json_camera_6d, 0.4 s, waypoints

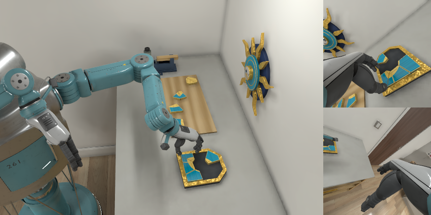R -264 123 807, 2 71 70, 71 49 -51, 96, tips 15 -12 123, 21 106 124, 4 106 125. L 100 165 1118, 4 72 69, -96 21 -16, 50, tips 15 -15 124, 24 -81 126, 7 -80 125. Camera 966, -2 -71 -70
{"right": {"position": [-0.264, 0.123, 0.807], "rotation": [0.707, -0.506, 0.494, 0.707, 0.486, -0.514], "gripper": 0.096, "thumb": [0.015, -0.012, 0.123], "index": [0.021, 0.106, 0.124], "middle": [0.004, 0.106, 0.125]}, "left": {"position": [0.100, 0.165, 1.118], "rotation": [0.262, 0.658, -0.706, -0.964, 0.208, -0.164], "gripper": 0.050, "thumb": [0.015, -0.015, 0.124], "index": [0.024, -0.081, 0.126], "middle": [0.007, -0.080, 0.125]}}

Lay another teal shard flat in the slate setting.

{"right": {"position": [-0.264, 0.122, 0.807], "rotation": [0.708, -0.506, 0.494, 0.706, 0.486, -0.515], "gripper": 0.096, "thumb": [0.015, -0.012, 0.123], "index": [0.021, 0.106, 0.124], "middle": [0.004, 0.106, 0.125]}, "left": {"position": [0.080, 0.057, 1.217], "rotation": [0.233, 0.671, -0.704, -0.972, 0.183, -0.147], "gripper": 0.048, "thumb": [0.015, -0.015, 0.124], "index": [0.024, -0.078, 0.126], "middle": [0.007, -0.078, 0.125]}}
